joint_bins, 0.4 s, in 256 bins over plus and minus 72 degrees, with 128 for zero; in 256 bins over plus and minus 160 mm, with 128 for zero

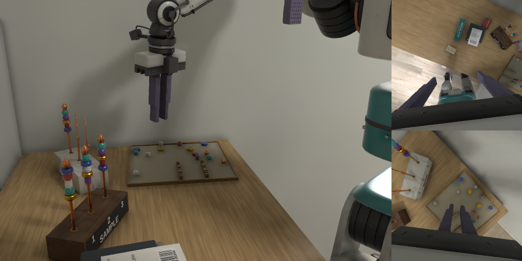R joints 44 123 -70 110 -80 62 -106, 213 -616 137, 1 -10 -99, -99 -11 0, 21. L joints 130 2 -92 77 -50 98 -103, 370 -51 403, 0 0 -100, 0 -100 0, 128. Torso joints 382. Base. Camera 770 158 416, -63 -71 -32, -75 66 0

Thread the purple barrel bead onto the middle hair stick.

130 138 101 145 124 105 125 41 128 128 128 128 128 128 128 255 128 128 128 128
